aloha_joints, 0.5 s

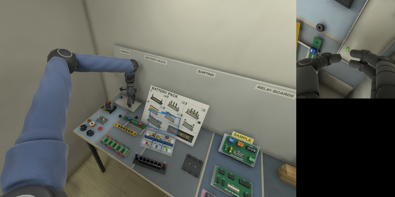R joints 106 27 111 77 71 27 -142, 547 -885 57, -10 13 -99, 62 -77 -16, 19, tips 0 -22 158, 15 20 160, -15 20 160. Torso joints 661. Base. Camera -146 -382 845, 53 -54 -65, -71 -70 1
[1.854, 0.466, 1.940, 1.340, 1.245, 0.476, -2.472, 0.13, 0.000, -0.022, 0.158, 0.015, 0.020, 0.160, -0.015, 0.020, 0.160, 0.661, 0.000, 0.000, 0.000]

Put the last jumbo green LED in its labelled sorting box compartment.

[1.805, 0.463, 1.949, 1.321, 1.247, 0.451, -2.545, 0.09, 0.000, -0.019, 0.159, 0.015, 0.018, 0.160, -0.015, 0.017, 0.160, 0.660, 0.000, 0.000, 0.000]
